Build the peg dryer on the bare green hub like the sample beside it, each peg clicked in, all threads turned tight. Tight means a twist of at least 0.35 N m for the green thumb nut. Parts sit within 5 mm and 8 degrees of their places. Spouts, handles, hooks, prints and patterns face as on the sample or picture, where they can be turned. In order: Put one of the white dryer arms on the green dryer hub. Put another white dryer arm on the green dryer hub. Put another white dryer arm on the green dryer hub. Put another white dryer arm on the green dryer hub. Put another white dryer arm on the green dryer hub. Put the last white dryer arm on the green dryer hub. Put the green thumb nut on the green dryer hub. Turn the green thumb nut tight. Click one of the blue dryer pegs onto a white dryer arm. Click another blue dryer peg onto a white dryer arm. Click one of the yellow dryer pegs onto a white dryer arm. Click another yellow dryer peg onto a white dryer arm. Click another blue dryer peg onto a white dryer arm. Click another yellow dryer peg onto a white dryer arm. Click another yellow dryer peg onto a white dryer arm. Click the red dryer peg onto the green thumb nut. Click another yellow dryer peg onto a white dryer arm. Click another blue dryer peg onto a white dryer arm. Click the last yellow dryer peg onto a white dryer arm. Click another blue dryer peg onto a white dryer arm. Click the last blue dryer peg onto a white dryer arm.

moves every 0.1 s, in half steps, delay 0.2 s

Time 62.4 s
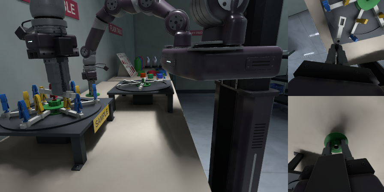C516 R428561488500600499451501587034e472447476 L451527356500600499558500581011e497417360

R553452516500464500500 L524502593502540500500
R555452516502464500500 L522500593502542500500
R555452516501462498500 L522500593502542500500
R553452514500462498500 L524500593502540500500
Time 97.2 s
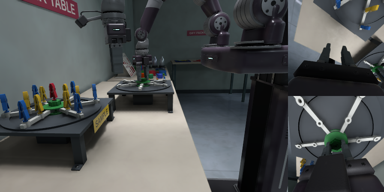C516 R498544482501600501405501469034e536428479 L479519382500600500472500596037e540429383

R501498498499610502500
R502498500499610502500
R502500500498608500500
R500500500498608500500
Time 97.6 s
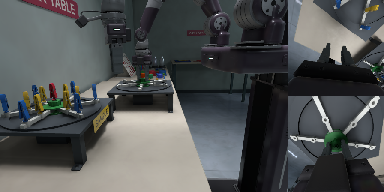C516 R498544482501600500412501547034e536428479 L479519382500600500472500596037e540429383

R500500498499610502500
R500500498499610502500
R500500500499608502500
R500500500499610502500
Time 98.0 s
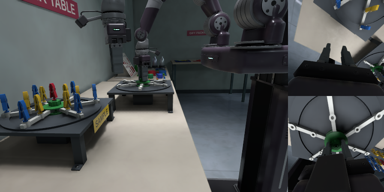C516 R498544482501600500471501596034e536428480 L479519382500600500472500596037e540429382

R500500500499610502500
R500500500500608502500
R498500500500608502500
R498500500499608502500
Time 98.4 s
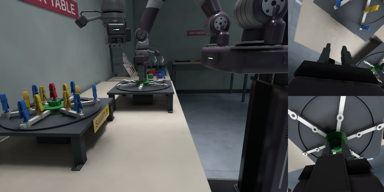C516 R498545482501600499549501587034e536428480 L479519382500600500472500596037e540429382

R500500500499608502500
R500498502500608502500
R500498502500604502500
R500498502500594502500
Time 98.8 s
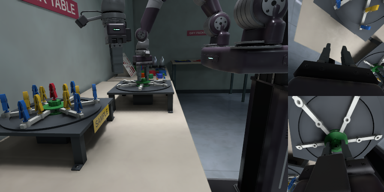C516 R498545481500600499596500527034e536428480 L479519382500600500472500596037e540429382

R500498502500580502500
R500498502500568502500
R500498502500556502500
R500498502500544502500
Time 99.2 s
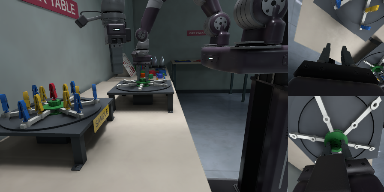C516 R498545481500600500593500465034e536428480 L479519382500600500472500596037e540429382

R500498500500536502500
hold
hold
hold
